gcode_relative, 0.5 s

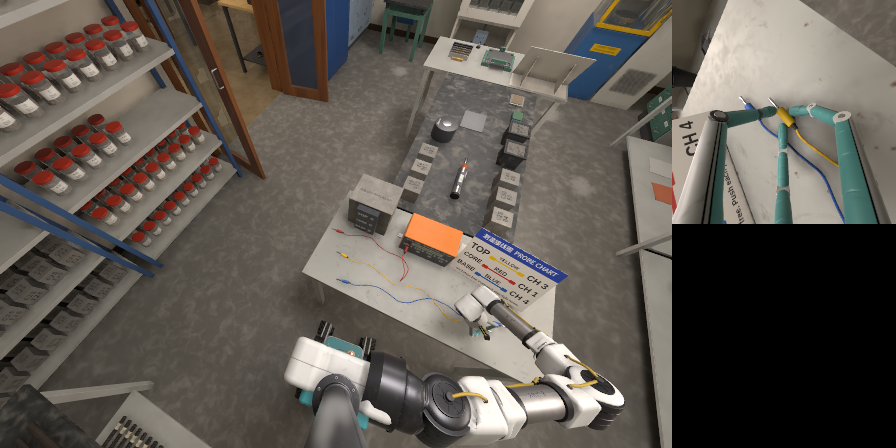R 372 -556 15, 5 -57 -82, -6 82 -58, 23, tips 0 -20 199, 15 7 199, -16 7 199. Base. Camera 37 12 1195, 46 16 -87, 33 -94 -1

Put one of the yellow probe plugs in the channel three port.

G91 G1 X0.0 Y0.0 Z0.0 A0.0 B0.0 C0.0 S1.8
M100 (index) -4.9 0.6 -3.5
M100 (middle) 4.8 1.3 -3.3
